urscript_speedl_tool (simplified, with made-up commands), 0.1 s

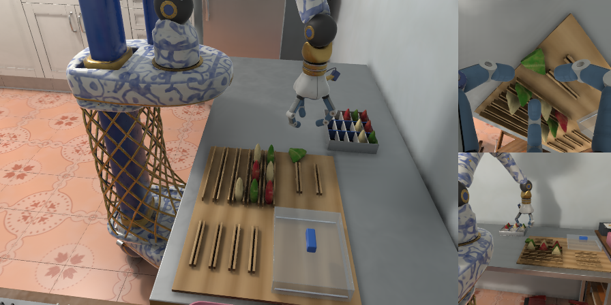R 220 513 837, 1 100 0, 12 0 -99, 51, tips 0 -34 135, 29 16 134, -29 16 134. Base. Camera 629, 1 60 80, 100 -2 0

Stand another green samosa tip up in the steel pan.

speedl(in_tool([-0.054, 0.032, 0.083, 0.05, -0.01, 0.45]), a=5)
rq_move(162)
set_thumb([0.000, 0.000, 0.000])
set_index([0.000, 0.000, 0.000])
set_middle([0.000, 0.000, 0.000])
set_base([0.000, 0.000, 0.00])
